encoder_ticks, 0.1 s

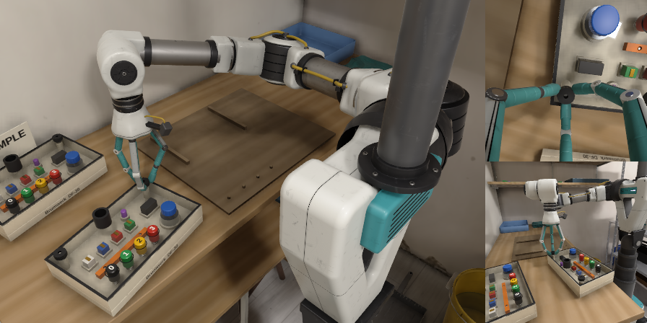R joints 83 19 -74 88 -101 102 166, 521 34 71, 0 0 -100, 17 99 0, 18, tips 0 -15 199, 13 8 199, -14 8 200. Torso joints 318. Base. Camera -127 376 711, 54 -55 -64, -71 -70 0
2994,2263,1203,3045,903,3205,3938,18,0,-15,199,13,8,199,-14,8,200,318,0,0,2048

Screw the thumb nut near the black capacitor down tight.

3000,2263,1193,3045,905,3199,3798,18,0,-16,199,14,8,199,-15,8,200,318,0,0,2048
